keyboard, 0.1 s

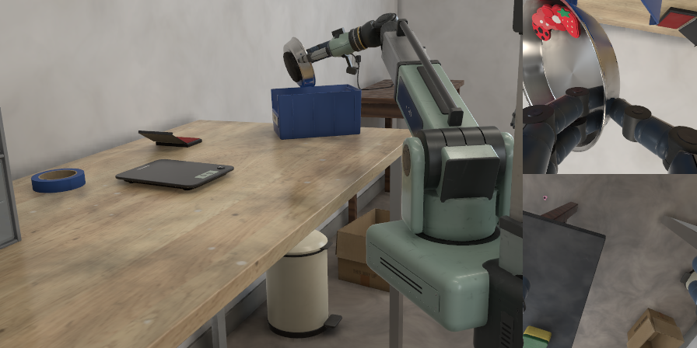R 696 307 1515, 1 100 9, -99 0 12, 126, tips 0 -75 146, 12 74 147, -12 74 147. L 109 138 1683, -84 30 46, -44 11 -89, 0, tips 0 7 144, 12 -5 146, -12 -9 147. Camera 1238, -1 26 97, 100 5 0

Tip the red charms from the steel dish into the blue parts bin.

L> d6 r1 w1 q1 j5
